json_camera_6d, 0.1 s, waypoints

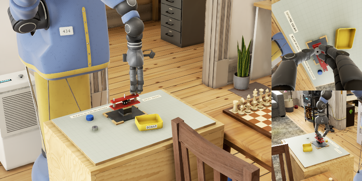R -3 -11 1912, 1 92 40, 15 39 -91, 10, tips 0 -18 176, 15 14 178, -15 16 177. Camera 894, -1 -91 -41
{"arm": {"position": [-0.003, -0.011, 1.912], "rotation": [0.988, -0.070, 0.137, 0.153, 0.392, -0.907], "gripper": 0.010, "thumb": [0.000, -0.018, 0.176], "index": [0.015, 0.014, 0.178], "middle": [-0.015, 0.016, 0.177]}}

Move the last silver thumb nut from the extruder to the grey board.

{"arm": {"position": [-0.002, -0.015, 1.911], "rotation": [0.988, -0.071, 0.137, 0.154, 0.393, -0.906], "gripper": 0.000, "thumb": [0.000, -0.012, 0.174], "index": [0.015, 0.008, 0.176], "middle": [-0.015, 0.012, 0.176]}}
